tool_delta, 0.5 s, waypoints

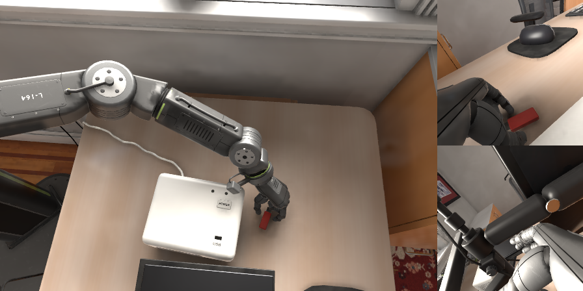R -489 366 -216, 41 29 86, 87 14 -47, 81, tips 13 -10 103, 18 89 104, 3 90 105, -11 90 102, -24 88 86. L 98 768 129, -16 91 -38, -92 0 39, 17, tips 13 -18 104, 13 -61 105, 5 -36 63, -8 -34 55, -18 -33 50. Camera 781, -2 93 38, 100 3 0

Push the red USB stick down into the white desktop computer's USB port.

R500500500500500500500 L500500502500500500494t500496500i500504500m500500500r500500500l500500500
